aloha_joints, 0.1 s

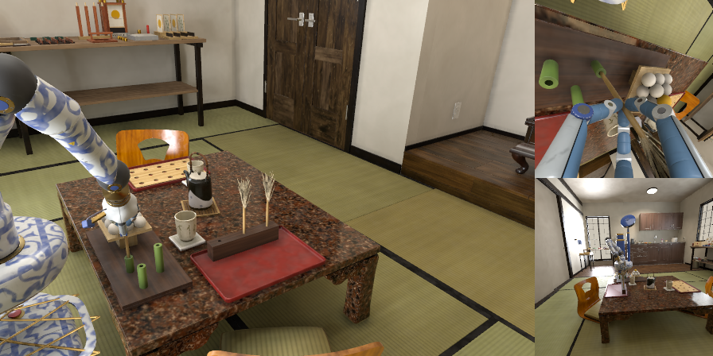R joints 71 41 60 140 -4 18 -89, 379 41 502, 15 53 -83, 22 80 55, 5, tips 0 -11 146, 9 5 146, -9 5 146. Torso joints 158. Base. Camera 150 -1015 1099, 51 76 -40, 83 -55 2
[1.239, 0.724, 1.040, 2.436, -0.078, 0.318, -1.549, 0.04, 0.000, -0.011, 0.146, 0.009, 0.005, 0.146, -0.009, 0.005, 0.146, 0.158, 0.000, 0.000, 0.000]

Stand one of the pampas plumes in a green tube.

[1.223, 0.732, 1.025, 2.432, -0.083, 0.307, -1.546, 0.00, 0.000, -0.005, 0.143, -0.001, -0.001, 0.140, 0.001, 0.000, 0.140, 0.158, 0.000, 0.000, 0.000]
